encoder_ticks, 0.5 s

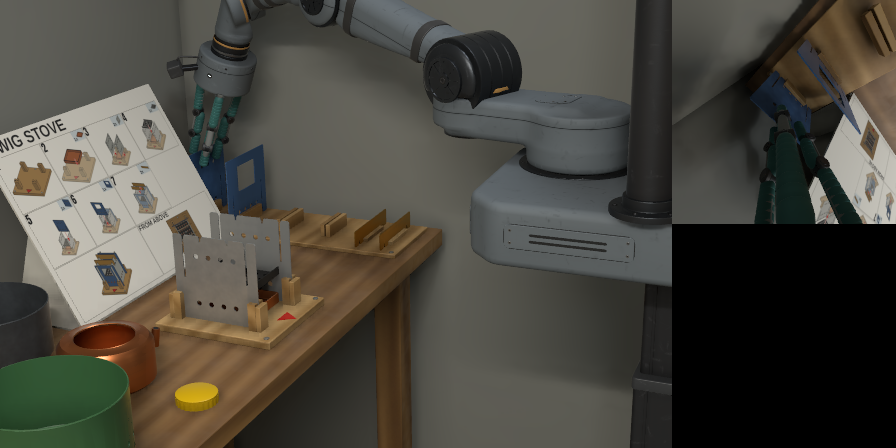R joints 9 14 66 39 -12 64 48, 789 -250 121, 36 -7 -93, -93 0 -36, 32. Torso joints 826. Base. Camera -261 1404 638, 41 -85 -32, -91 -42 -3
2156,2207,2796,2493,1914,2771,2594,32,826,0,0,2048

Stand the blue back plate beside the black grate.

2150,2218,2790,2508,1926,2755,2591,0,826,0,0,2048
